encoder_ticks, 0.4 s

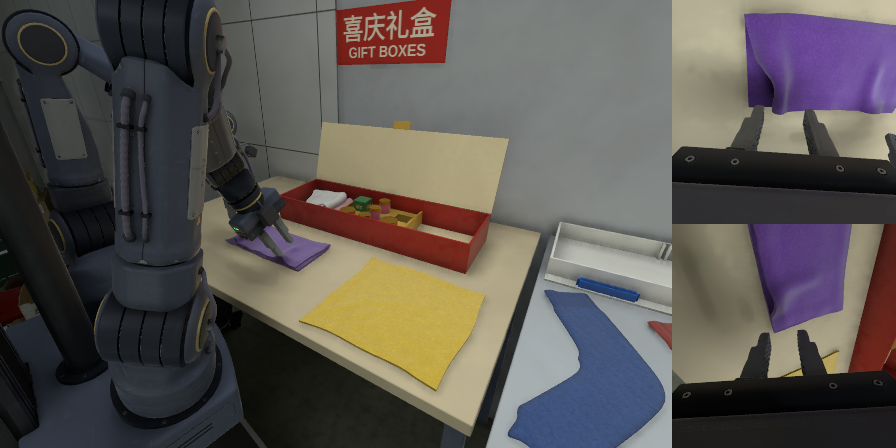R joints -48 20 -2 125 -52 50 -14, 359 -54 68, 43 -14 -89, 90 13 42, 29. L joints -79 25 -72 116 11 57 12, 357 127 85, 2 -10 -99, 18 -98 10, 44. Torso joints 364. Base. Camera -6 -614 433, 62 65 -44, 72 -70 -3
1503,2272,2031,3472,1456,2621,1890,29,1151,2332,1228,3372,2176,2697,2186,44,364,0,0,2048

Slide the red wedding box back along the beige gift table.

1588,2162,2042,3415,1635,2648,1724,38,1106,2293,1186,3300,2132,2794,2219,32,364,0,0,2048
